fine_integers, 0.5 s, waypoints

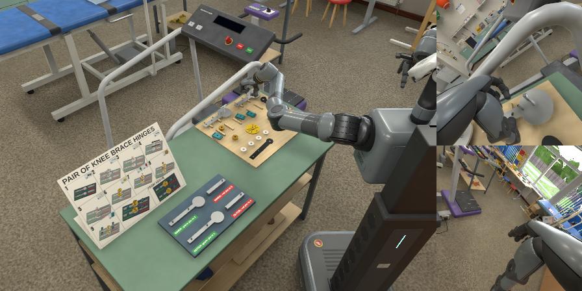R 472 -154 294, 0 -1 -100, 94 -34 0, 96, tips 17 -13 122, 29 106 123, 6 107 125, -18 107 121. L 702 500 44, 0 2 -100, -56 -83 -1, 23, tips 18 -19 108, 26 -73 109, 6 -44 75, -13 -41 67. Base. Camera -823 680 1142, 72 -1 -70, -1 -100 0
47217,-15388,29447,25726,17965,-126,9600,1685,-1269,12194,2906,10595,12350,560,10699,12462,-1797,10678,12109,70216,50017,4355,-29883,9204,56,2259,1752,-1935,10753,2636,-7312,10944,560,-4377,7461,-1313,-4055,6670,0,0,0

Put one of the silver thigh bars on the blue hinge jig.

47221,-15314,29400,25717,17955,-125,9600,1682,-1267,12195,2905,10594,12350,560,10697,12462,-1797,10676,12109,70261,49988,4018,-29880,9205,52,2333,1740,-1928,10753,2643,-7318,10939,560,-4378,7473,-1337,-4053,6682,0,0,0
